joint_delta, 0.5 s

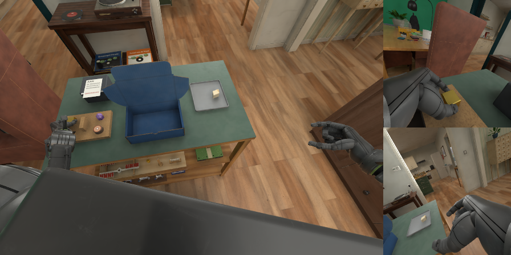R joints -45 52 35 129 98 -33 31, 389 -291 231, 23 85 -47, 97 -26 0, 35, tips 12 6 104, 12 72 105, 5 36 62, -9 34 56, -18 32 50. L joints -20 24 33 92 -10 -34 112, 376 624 34, 79 14 -60, 16 -99 -2, 14, tips 12 -21 105, 13 -56 105, 6 -38 53, -9 -36 47, -18 -35 43. Torso joints 776. Base. Camera 116 13 629, 49 10 -87, 20 -98 0

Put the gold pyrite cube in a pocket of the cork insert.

R500501499500498501502501t500500500i500500500m500500499l500500500 L507499497488504498499486t502479494i503520493m500500500r500501500l500500500 B500500500
